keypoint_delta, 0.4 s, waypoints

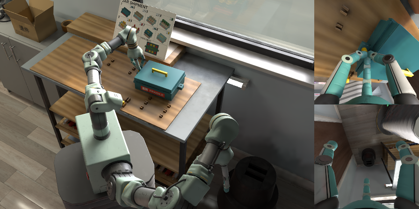R 191 1065 700, 0 100 0, -32 0 95, 142, tips 0 -82 147, 71 41 147, -71 41 147. L -138 1359 1636, 19 98 -10, 84 -11 53, 0, tips 0 9 147, 6 -2 146, -7 -2 147. Base. Camera 2340, -2 72 70, 100 2 0

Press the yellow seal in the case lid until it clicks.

R500500500500500500500500500 L490502506529493502497499481t500511500i512493501m489493500 B500500500
